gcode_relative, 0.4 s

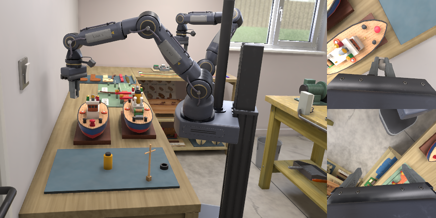R 228 -421 324, 0 1 -100, 43 90 1, 110. L 579 334 215, 0 0 -100, 28 96 0, 14. Base. Camera 4 1571 563, 15 -95 -28, -98 -17 6

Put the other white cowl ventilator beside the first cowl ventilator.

T2 G91 G1 X9.7 Y-78.2 Z9.6 A0.0 B-0.3 C16.3 S0.3
